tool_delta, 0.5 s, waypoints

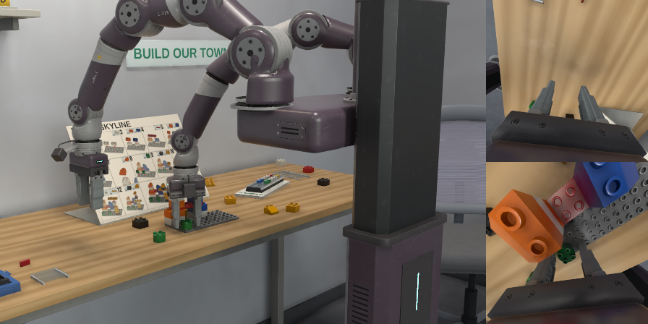R -153 456 1507, 0 100 0, 95 0 31, 46. L -374 367 1384, 0 100 0, -73 -1 68, 47. Base. Camera 1261, 0 19 98, 100 1 0

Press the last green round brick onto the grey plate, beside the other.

R500499484500500500500 L500500500 B500500500
